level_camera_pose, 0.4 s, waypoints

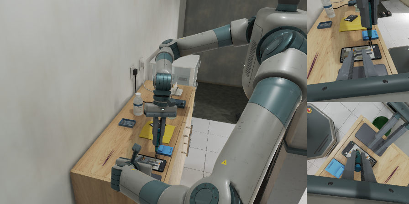R 36 593 750, -5 96 -26, -96 -12 -24, 14. L -19 653 702, 22 50 84, 97 0 -26, 22. Base. Camera 726, 2 47 88, 100 -3 0
R509648438495596474404488476014 L495663426522550584597500474022 B500500500

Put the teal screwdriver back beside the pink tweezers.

R502649450491578439407471476000 L494651435512529595599500487032
